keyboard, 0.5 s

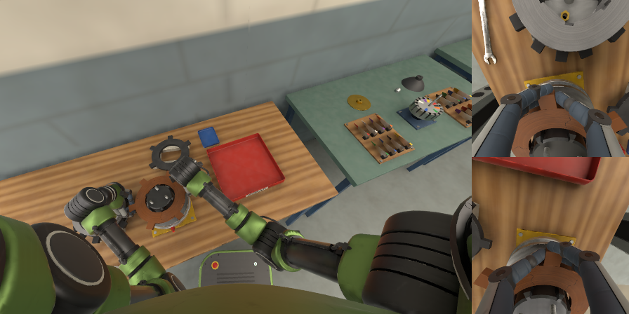R -202 762 313, -1 100 -7, 61 -5 -79, 9, tips 0 -14 143, 12 4 144, -12 21 146. L -421 762 228, 4 100 -5, -9 5 99, 10, tips 0 14 144, 12 -5 145, -12 -21 146. Base. Camera 1718, 0 85 52, 100 0 0

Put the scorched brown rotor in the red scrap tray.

R> d16 r65 w6 e1 x9 L> d13 r64 w13 e2 x10 index 0 -1 1
